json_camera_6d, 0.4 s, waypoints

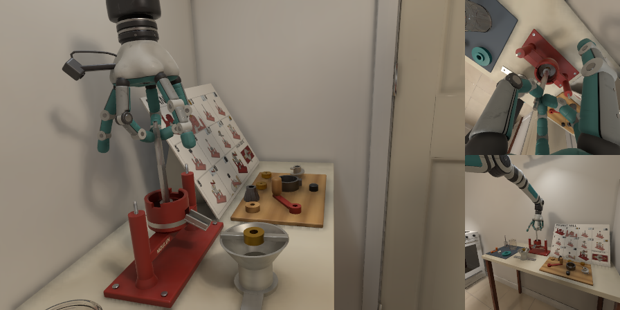R -122 -23 522, 13 98 15, 50 -19 84, 5, tips 0 -12 133, 89 -29 145, 4 6 129, -8 11 133, -89 -29 145. Base. Camera 320, -6 -96 -27
{"arm": {"position": [-0.122, -0.023, 0.522], "rotation": [-0.854, 0.030, 0.519, 0.504, -0.193, 0.842], "gripper": 0.005, "thumb": [0.000, -0.012, 0.133], "index": [0.089, -0.029, 0.145], "middle": [0.004, 0.006, 0.129], "ring": [-0.008, 0.011, 0.133], "little": [-0.089, -0.029, 0.145]}, "base": [0.000, 0.000, 0.000]}

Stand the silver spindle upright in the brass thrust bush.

{"arm": {"position": [-0.121, -0.019, 0.529], "rotation": [-0.844, 0.035, 0.535, 0.523, -0.168, 0.836], "gripper": 0.000, "thumb": [0.000, -0.007, 0.130], "index": [0.089, -0.030, 0.145], "middle": [0.004, 0.006, 0.129], "ring": [-0.003, 0.003, 0.127], "little": [-0.090, -0.029, 0.145]}, "base": [0.000, 0.000, 0.000]}
